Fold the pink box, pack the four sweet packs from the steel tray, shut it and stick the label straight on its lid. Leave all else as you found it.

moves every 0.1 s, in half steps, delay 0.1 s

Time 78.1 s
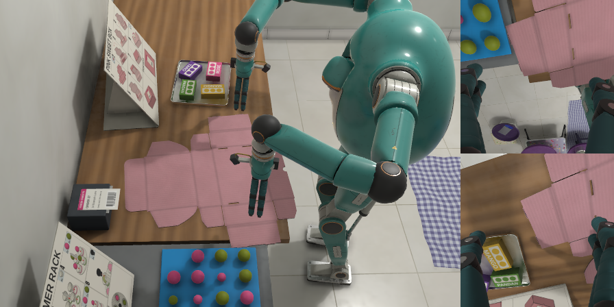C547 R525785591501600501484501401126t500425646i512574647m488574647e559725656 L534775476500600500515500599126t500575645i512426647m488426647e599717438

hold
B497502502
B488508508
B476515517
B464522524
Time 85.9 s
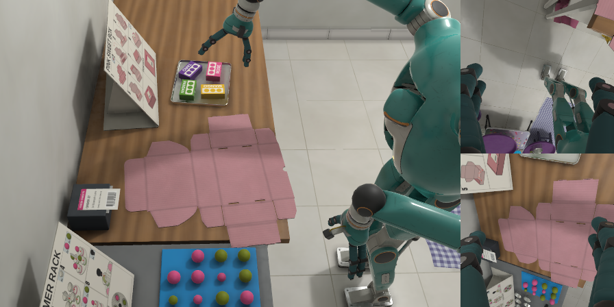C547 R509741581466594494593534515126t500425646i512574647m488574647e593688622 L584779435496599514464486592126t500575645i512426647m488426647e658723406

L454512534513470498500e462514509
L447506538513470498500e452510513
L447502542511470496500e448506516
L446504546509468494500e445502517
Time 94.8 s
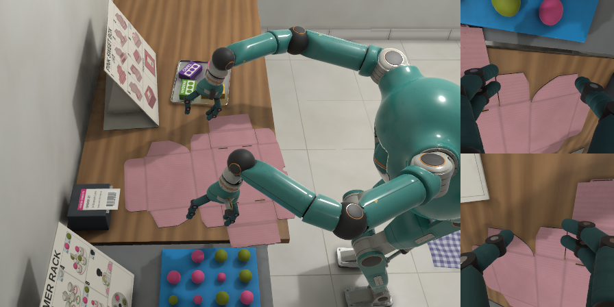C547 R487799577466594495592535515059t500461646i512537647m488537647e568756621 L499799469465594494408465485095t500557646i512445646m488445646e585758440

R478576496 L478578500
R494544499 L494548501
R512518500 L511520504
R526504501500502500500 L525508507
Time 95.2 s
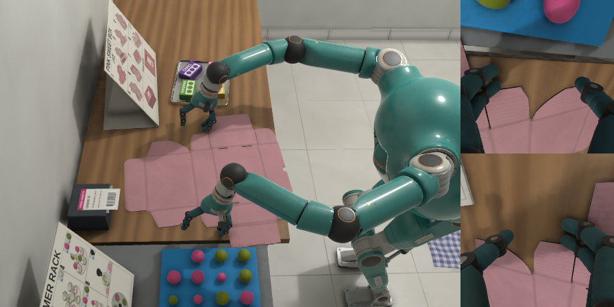C547 R484813577466594495593534515058t500461646i512537647m488537646e567762620 L496813469466594494407465485093t500557646i512446646m488446646e584763441

R551504508500504500500m500502500 L544506513500502500500i500497500m500497500
R578504518500504500500i500502500 L562506517500504500500
R598502530500506500500m500504501 L572506525500506500500i500495500m500494500
R601502537500508498500 L573506531500508500500i500494500
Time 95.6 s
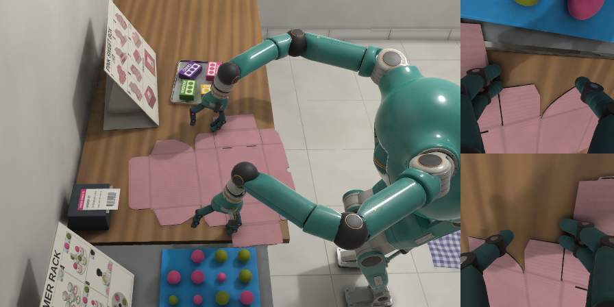C547 R497813579465594496593535513057t500461646i512536646m488535646e572761636 L507813472465594495407465487092t500557646i512448647m488448647e590762433

R590502541500510498500i500503501m500505501 L560508537500510498500i500494500m500493500
R575504542500510498500i500503501 L545508538498510498500i500494500
R553504541500508498500m500505500 L527508538498508498500i500494500m500493500e497496504
R532498535500506498500i500503500m500505500 L509504535500506500500i500494500e489494512
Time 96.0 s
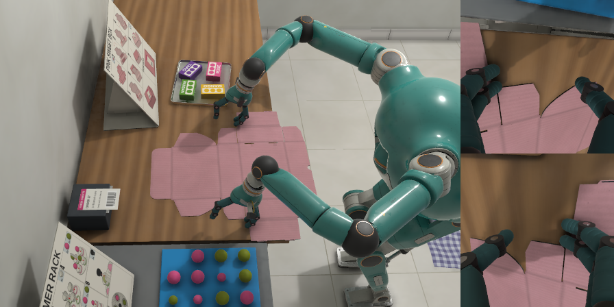C547 R515813588465594498593535507058t500461646i512537647m488536647e581759650 L518813480465594497406465494094t500557646i512446647m488447647e592761431

R512472521m500505500e515478517 L500476522i500494499m500493499
R500446508i500501500 L498450510
R498454502i500499500m500499500 L500454502i500501500m500500499
R500484500m500497500 Li500504500m500503500
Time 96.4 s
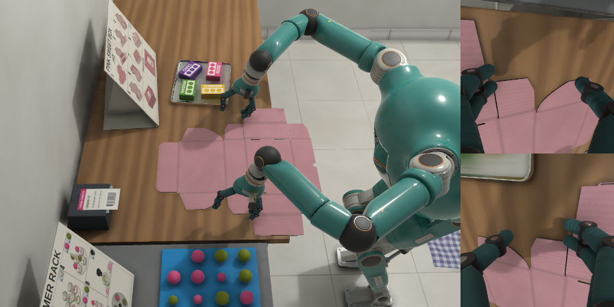C547 R518806592466594499594534505062t500461646i512540647m488541647e583754652 L518806484465594498406465495100t500557646i512440646m488440646e591758433

Lm500504500
Ri500499500
B499500500
B491500500
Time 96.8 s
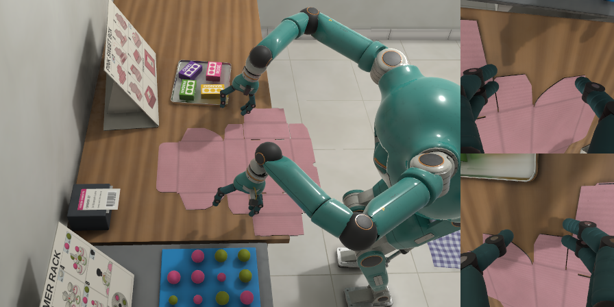C547 R518805592466594499594534505060t500461646i512539647m488538647e583754651 L518805484465594498406465495096t500557646i512444646m488443646e591758433

B477501500
R506496499 B465501500
B463501500
B474501500
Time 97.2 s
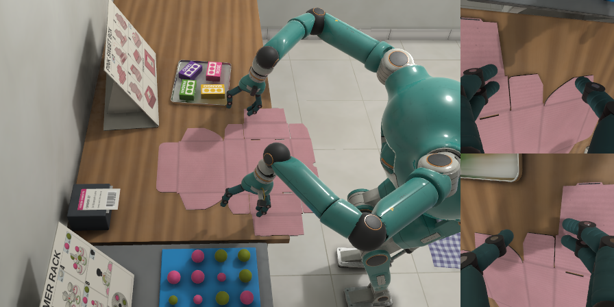C547 R529805592466594499594534505060t500461646i512539647m488538647e595754652 L529805484465594498406465495096t500557646i512444646m488444646e604758433

B490500499
hold
hold
hold
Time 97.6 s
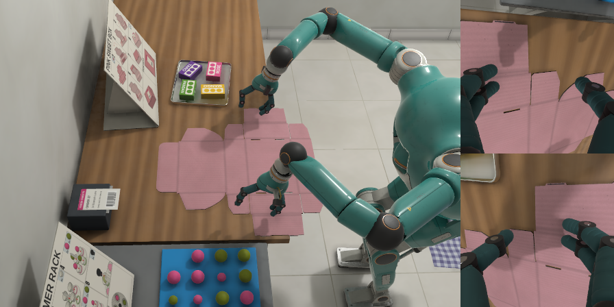C547 R533805592466594499594534505060t500461646i512539647m488538647e598754652 L533806485465594498406465495096t500557646i512444646m488444646e606758433

hold
hold
hold
R493476503494504499500 L498478500
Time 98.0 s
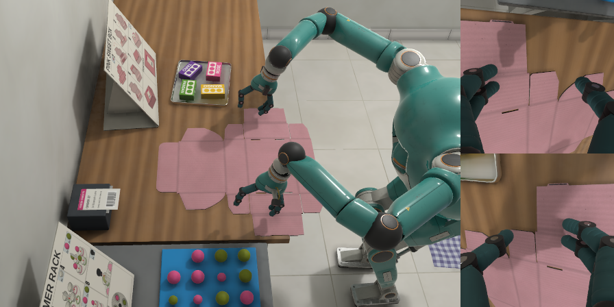C547 R533805592466594499594534505060t500461646i512539647m488538647e598754652 L533805485465594498406465495096t500557646i512444646m488444646e606758433

R487454503488510500500 L499462506
R484464501482516498500 L510476539
R483490494476522497500 L524504570
R483502492472524496500 L531514586
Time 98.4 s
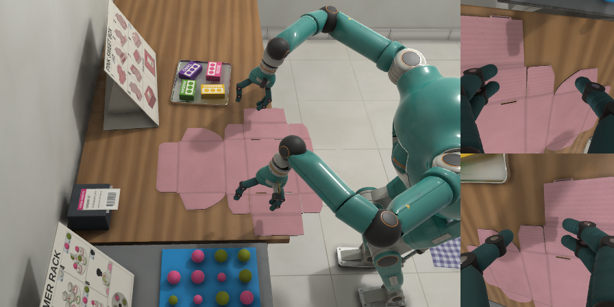C547 R530798592467594492594533492060t500461646i512539647m488538647e598753652 L535801490465594498406465495096t500557646i512444646m488444646e603756437

R483502492471524494500 L533514588
R483500492473524494500 L535514589
R485500493473524494500 L533516586
R486500491473522492500 L533516586e471502553
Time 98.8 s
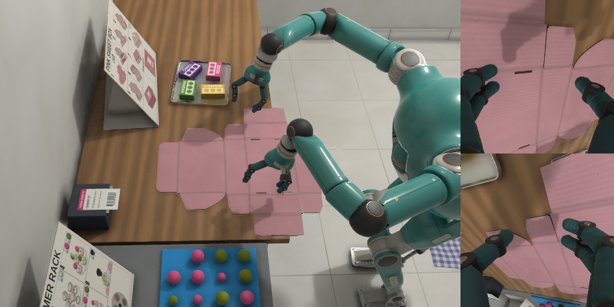C547 R527798590468592478592525469060t500461646i512539647m488538647e599756653 L542804510465594498406465495096t500557646i512444646m488444646e597758447

R483502492473522490500 L533514588e472498558
R483500492473522490500 L532514584
R485500493471522490500 L530518575
R486500491472522488500 L521522555
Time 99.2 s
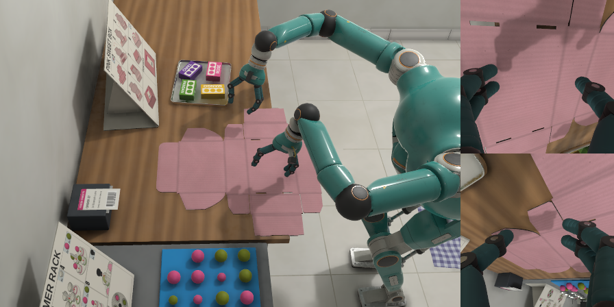C547 R523798588470589465586509450060t500461646i512539647m488538647e599759654 L549807529465594498406465495096t500557646i512444646m488444646e591759460

R484502491474522489500 L514526533
R484502491474522489500 L507528516
R483500492474522487500 L504528509
R483500492475520485500 L503518505
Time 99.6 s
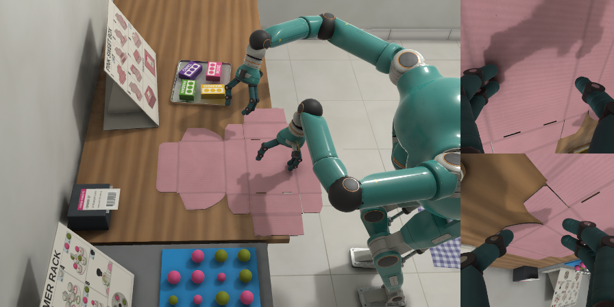C547 R520798586471583452576490436060t500461646i512539647m488538647e598762653 L552812535466594498406466495096t500557646i512444646m488444646e589762464

R484502491473518484500 Lm500500501
R486502491473520484500
R485500493475520483500
R483500492475518483500
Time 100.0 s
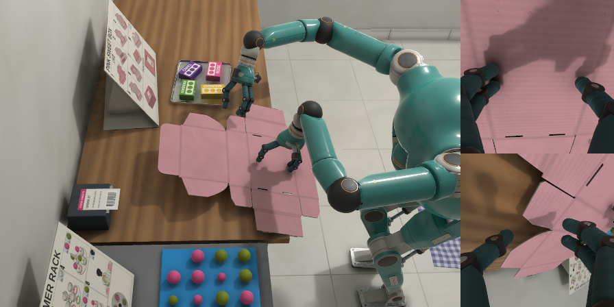C547 R516798584473576440563467430060t500461646i512539647m488538647e597766652 L552814536466594499406466495095t500557646i512445646m488445647e589762464

R484502491473516480500
R484504491473516480500 L498504500
R483506492476516479500
R484510491476516477500
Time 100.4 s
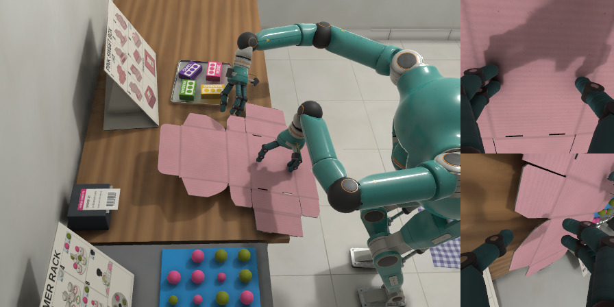C547 R513798582476567430547445431060t500461646i512539647m488538647e595770649 L552814536466594499406466495095t500557646i512445646m488445647e589762464

R484516489476514477500
R482526488476512477500
R482530490477510475500 Lm500499500
R482530488479510473500
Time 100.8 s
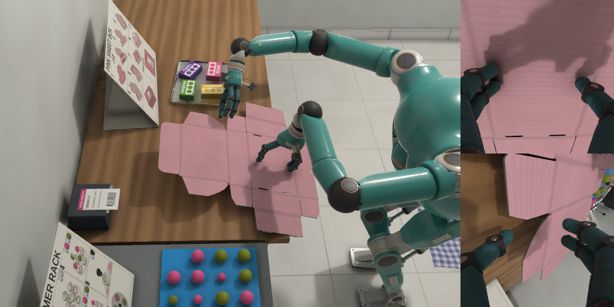C547 R509802579480557421529426439060t500461646i512539647m488538647e592775643 L552814536466594499406466495095t500557646i512445646m488445647e589762464

R484530489481508474500
R489520492487506485500
hold
R500500500500500500500
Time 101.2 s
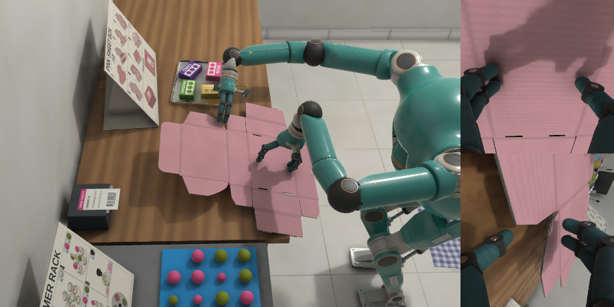C547 R506807577483550415514416448060t500461646i512539647m488538647e589779638 L552814536466594499406466495096t500557646i512445646m488444647e589762464

hold
hold
R504502472
R509504447
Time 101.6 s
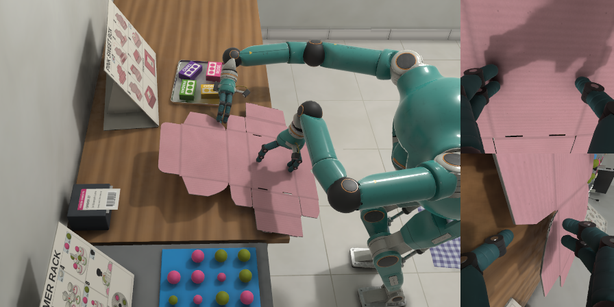C547 R506807576483550415514416448060t500461646i512539647m488538647e589779637 L552814536466594499406466495096t500557646i512445646m488444647e589762464

R509506436501498496500
R504504440502496490500 L498502498498500498500
R501502443501492486500 L496506499498500487500
R500500449501490484500 L494508499501500476500
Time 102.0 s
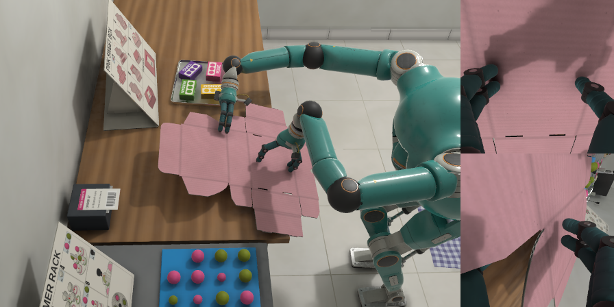C547 R508808563488551415511416447060t500461646i512539647m488538647e586779629 L552814536468595498405468496095t500557646i512444646m488445647e589762465

R500500469502494488500 L492510498502500470500
R500498490 L494510499500500467500
L494512499500502467500
L494510501502502468500
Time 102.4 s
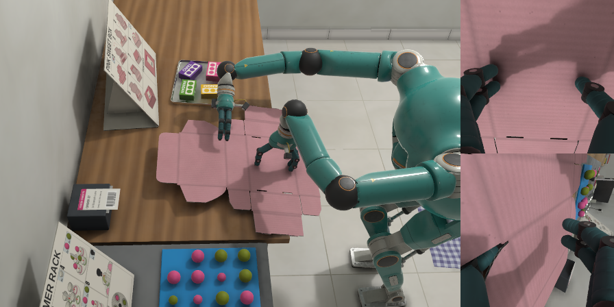C547 R508808557495553415507416447061t500461646i512539647m488538647e584777623 L551816536491600499401491495096t500557645i512444646m488444647e588764469

L494512499500500467500t500499500
R500498500500498502500 L494514501500500469500
R504496503500490510500t500505499i500497499m500497499 L496514499500500478500
R507496504502480521500t500510499i500493499m500493499 Lt500498501
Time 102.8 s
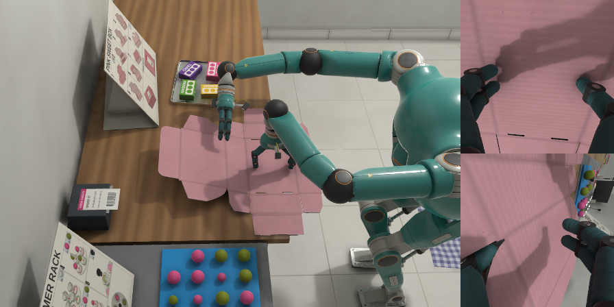C547 R509808557495552415510415448061t500460646i512539647m488538647e584777623 L550816536510600501401510495096t500557645i512444646m488444647e587765475

R509494504503476525500t500518497i500487498m500487498
R509492506503476525500t500518496i500488498m500488498
R509492506501476525500t500512497i500493499m500493499 L502522498500502492500
R511492504501478527500t500496502i500504502m500504502 Lt500498502
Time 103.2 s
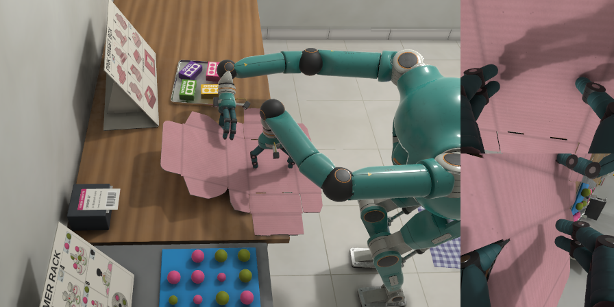C547 R511807559501553415534420451036t500473643i512527645m488526645e584777622 L550816536510599501401510495096t500557645i512444646m488444647e587765475

R511492506501478527500t500492503i500506502m500506502
R511492508501478527500t500495503i500503502m500503502
R511492506501480527500i500499500
R513490507500482529500t500500499i500496500m500496500
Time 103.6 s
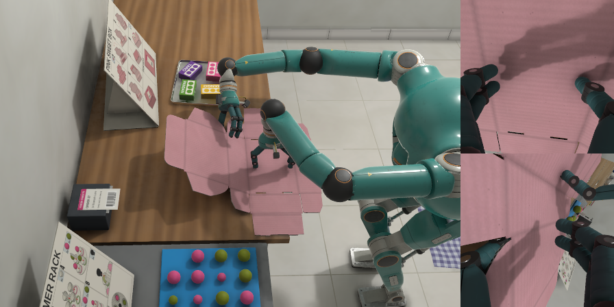C547 R514805560504553415557429459049t500465647i512531647m488530647e585777626 L550816536510600501401510495095t500557646i512444646m488444647e587765474

R513488507498482528500t500507498i500496499m500496499
R513488507498482528500t500515496i500492498m500492498
R511490506499482526500t500522494i500487496m500488496
R511492504499484526500t500521494i500488497m500488497
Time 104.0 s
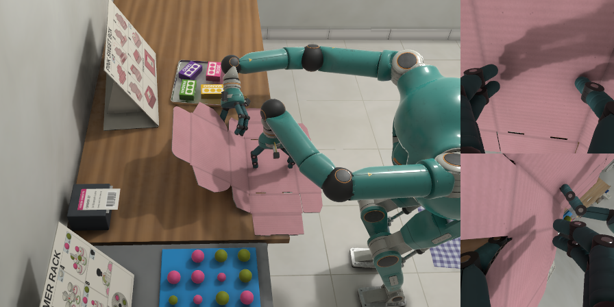C547 R517803561504552415576443468037t500470645i512524646m488524646e587778631 L550816536509600501401509495095t500557646i512444646m488444647e587765474

R513494505499484524500t500516495
R515496505498484522500t500510496i500497499m500497499
R513498505498486522500t500507497i500498499m500498499
R513500507498488522500t500505498i500501500m500501500
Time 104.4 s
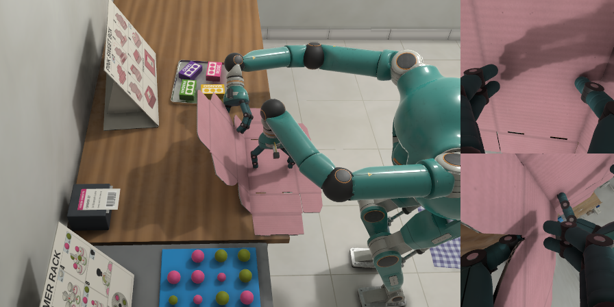C547 R520802562504551414588458479016t500482642i512515643m488515643e589780636 L550816536509600501401509495095t500557646i512444646m488444647e587765474

R513502507496488520500t500506498i500499500m500499500
R511502506496488518500t500504498i500501500m500501500
R511504506496488518500t500506498i500499500m500499500
R509506508496490518500t500504498i500501500m500501500
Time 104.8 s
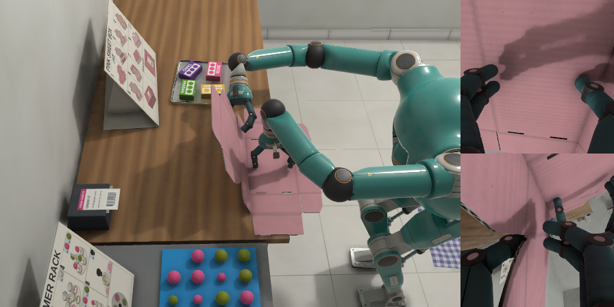C547 R523801562504549413595472488015t500482642i512515643m488515643e590782639 L550816536509600501401510495095t500556646i512444646m488444647e587765474

R509506508497490516500t500506498i500499500m500499500
R509508506499490514500t500504498i500501500m500501500
R509508504499492514500t500506498i500499500m500499500
R507508504498494512500t500504498i500501500m500501500
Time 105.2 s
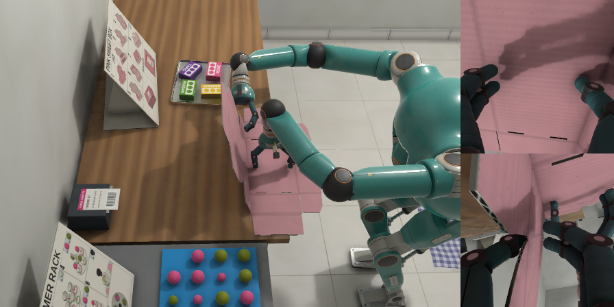C547 R525801563504547412599485496015t500482642i512515643m488515643e592783641 L550816536509600501401509495095t500556646i512444646m488444647e587765474

R505508505498494508500t500506498i500499500m500499500
R505508505501494506500t500507497i500498500m500498500 Lt500499500
R504508503t500516495i500490498m500490498
Ri500490498m500490498
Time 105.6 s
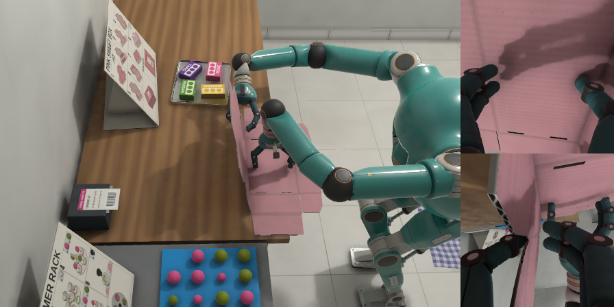C547 R526801563504547412600492501013t500483642i512513643m488514643e593784642 L550816536510600501401510495095t500556645i512444646m488444647e587765474

Rt500515495i500490498m500490498 Lt500499501
Rt500512495i500492498m500492498
Rt500512495i500492498m500492498 L504518499
R499508504500500500500t500513495m500492498 L504502499
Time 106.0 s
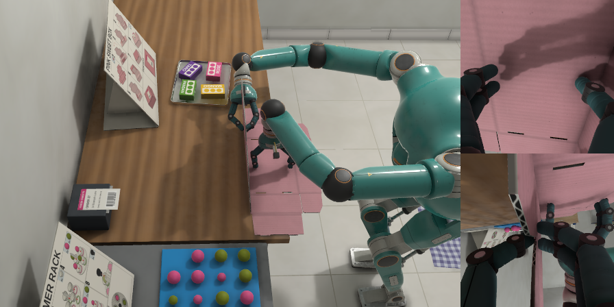C547 R527801563504547412600492501000t500491641i512506642m488506642e593784642 L550816536510600501401510495096t500557645i512444646m488444647e587765474

R501510504t500514494i500492497m500492497 L502484492500500492500t500503501i500496500m500496500
R502508502502500500500i500490496m500492497 L499474457503492496500t500513501i500487501m500488500
R504508501502500502500t500515492i500488495 L500470418505482503500t500517500i500486501m500486500
Ri500487495 L500476398507478506500t500512500
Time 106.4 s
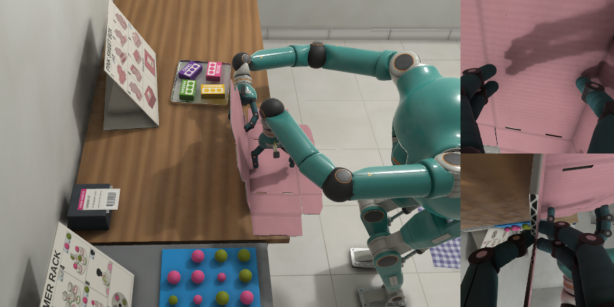C547 R527801564504547412600494501000t500491642i512508643m488505643e593784643 L550812530511599502401511491111t500564647i512436647m488437647e589763466

R504508501502498502500 L500476398507478506500i500493500m500492500
R506510501501498504500 L499476404507476506500t500504499
R508510502500498508500 L501476406507476506500t500502499i500497499m500497500
R508510502500496510500 L500476410505476505500
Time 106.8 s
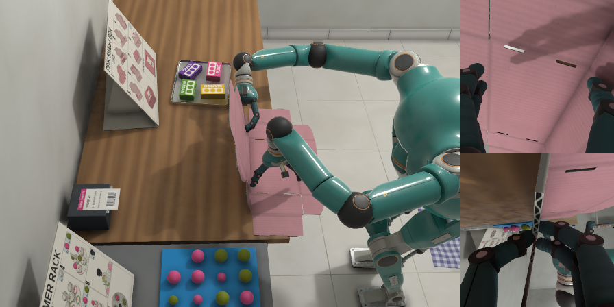C547 R527801564503547412600497502000t500491642i512508644m488504643e594785644 L550806508505599509404507474126t500574646i512427647m488426647e597761445

R508510502500496510500 L501478416505474503500
R508512502500498510500 L499478424506472501500t500501500
R510512502502498513500 L498478430504470499500
R512514502501498516500 L498476438503468496500
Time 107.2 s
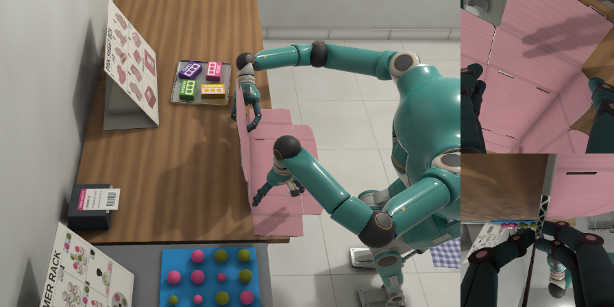C547 R529801564501546411600506504000t500491642i512508644m488504642e596786646 L550801490500599514411506455126t500575645i512426646m488426647e606759433

R514516503500496520500t500516492i500486494m500494498 L499478443503468496500
R518518504501496525500e525508529 L499478447503468496500
R520522502502498529500 L498478451503466495500
R522526502501498533500 L497478453501466494500
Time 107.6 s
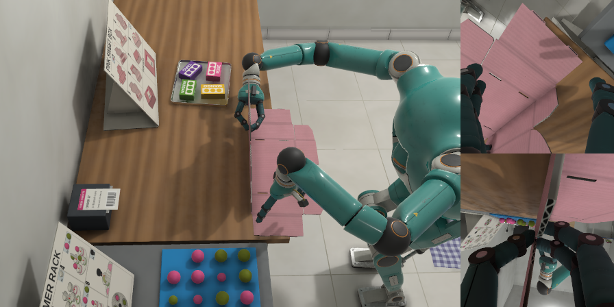C547 R532801564494545411597523506000t500491642i512508644m488503643e600787652 L550796477499599516425510434126t500575645i512426646m488426647e612757428

R522528504501496535500 L499480455501466494500
R520532504501496535500 L497488473501468494500
R519534506503498535500 L498496491501470494500e505492497
R517538506503498535500t500516492i500488495m500493496 L498502502499470494500e504492499
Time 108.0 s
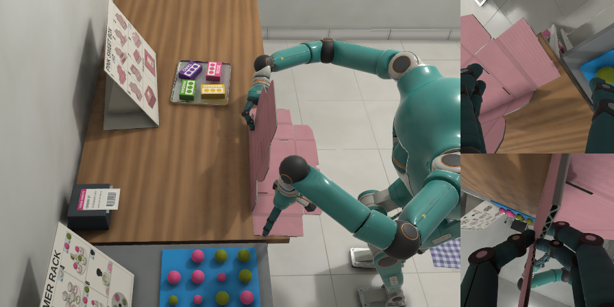C547 R537802564484541410587549507000t500490643i512508644m488503643e607790659 L550792469499598518445514418126t500575645i512426646m488426647e614755426

R513540505503498533500 L496504501499470494500
R511542506503498533500 L496502501499470494500
R509538506501498535500 L496500501501472496500
R514536503501498535500 L498502500500484498500
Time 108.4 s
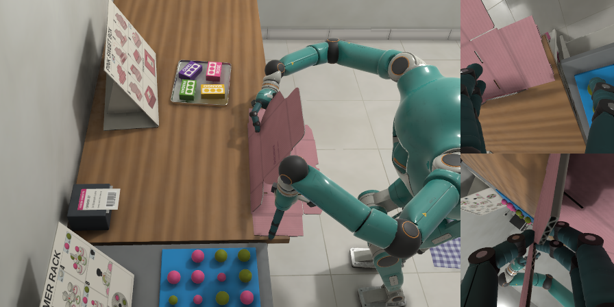C547 R540806565475537410570570509000t500490643i512506644m488504643e614796663 L550792470499599517466516407126t500575645i512426646m488426647e614754426

R512528502502500531500m500490496
R502518500501500504500 L500500500
R494508501502500478500t500518491i500490496m500492496
R488502500502500468500
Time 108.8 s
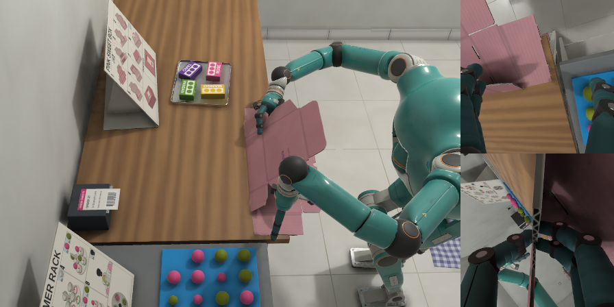C547 R542808565471533410561579509000t500490643i512506644m488503643e615797663 L550792469499599517470516406126t500575645i512426646m488426647e615754426

R484498501501502465500m500491496
R484496501501504464500i500489495m500488494
R482494500501504464500
R482496500501502464500
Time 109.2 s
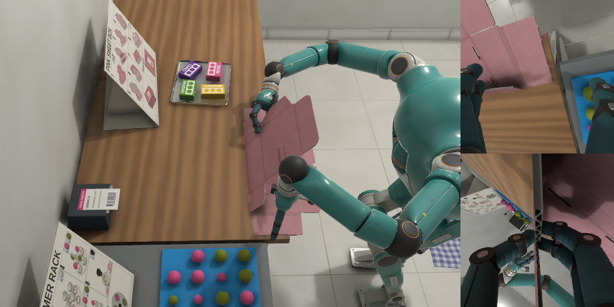C547 R539806565479539410578561509000t500491643i512506644m488505643e610793660 L550792469499599517470516406126t500575645i512426646m488426647e615754426

R482496500501502465500
R480498498501504465500
R480498498501504464500
R482500500501504464500
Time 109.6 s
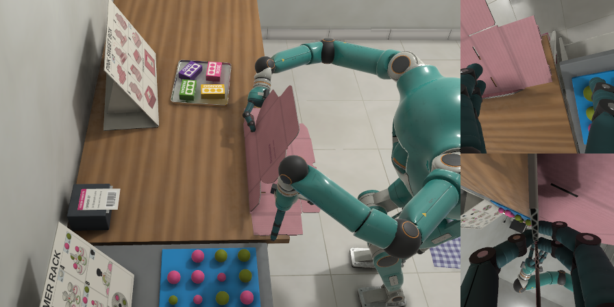C547 R535803564488543411591540507000t500491643i512506644m488505643e603789655 L550792470499599517470516406126t500575645i512426646m488426647e614754426

R480500498503504466500 L499504506
R480500498503504466500 L495514544496500499500
R480500498501504465500 L491526582492500498500
R480502500500506467500 L490532600492500500500
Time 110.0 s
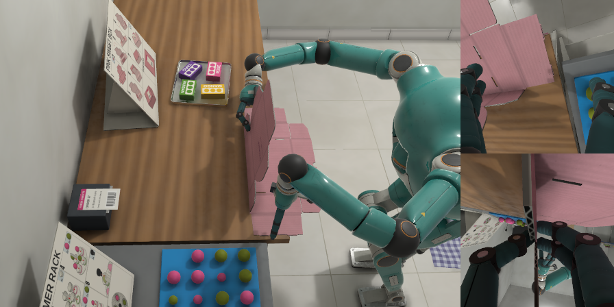C547 R531802564497546411599516506000t500491643i512506644m488505643e597786649 L549794476500599515470514406126t500575645i512426646m488426647e610755430

R480502498502508470500 L489532602492500500500
R480502498504510472500 L489530602492500500500
R480504498502510472500 L488532602492500500500
R482504498501512474500 L488532600492500500500
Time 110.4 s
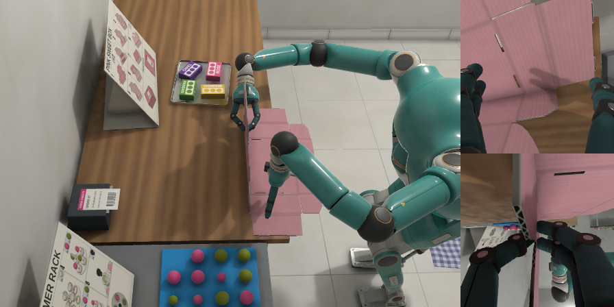C547 R527802564503547412600494500000t500491643i512506644m488505643e593784643 L547801498500600509470508405126t500575645i512426646m488426647e598758444

R482504498501512474500 L490532600494498501500
R482504498501512474500 L492530600494500501500
R482504498503514476500t500513494i500492497m500490496 L491532596492500500500
R488502498501508486500t500505498i500497499m500497499 L492534580494500499500
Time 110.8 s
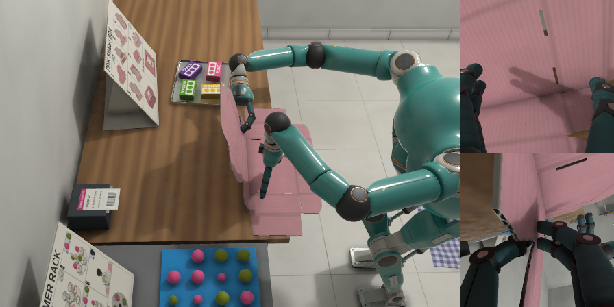C547 R523803564504547412596474491000t500490643i512506644m488505643e590782638 L545808520500600503470503405126t500575645i512426646m488426647e589760463

Rt500499500i500501500m500501500 L494538558496500499500
Rt500498500i500502500m500502500 L496544530
Rt500497499i500503500m500504500 L498544508
Rt500497499i500504500m500505500 L500528500
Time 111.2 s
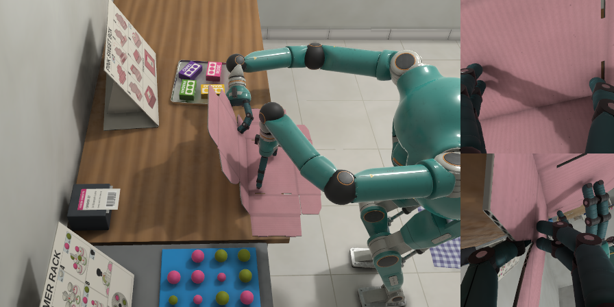C547 R522803564504547412595470489002t500487644i512507644m488506643e590782637 L543817531501600500470500405126t500576645i512426646m488425647e587764471

R500502502502502498500t500496500i500506501m500506501 Lm500501500e500500498
R501508515506508489500t500486501i500515501m500515502
R503512527510512480500t500483502i500518502m500519503 Lt500498501i500500501m500501500
R503516533511514476500t500487501i500516501
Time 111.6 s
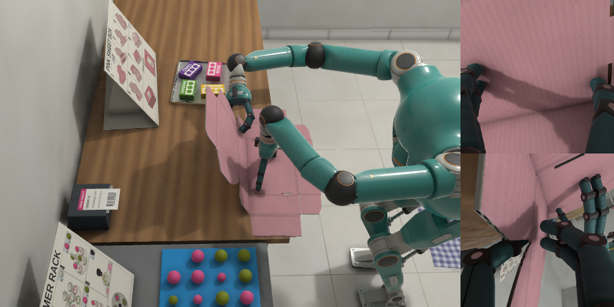C547 R522804566503549413593466484021t500479644i512517645m488516645e591781640 L543818531500600501470501405126t500576645i512426646m488426646e587763470

R503516533511514476500t500494501m500510501
R505516534513516476500
R506514532513516476500m500503500 Lt500497501
R504514531513516478500 L500518498m500501501
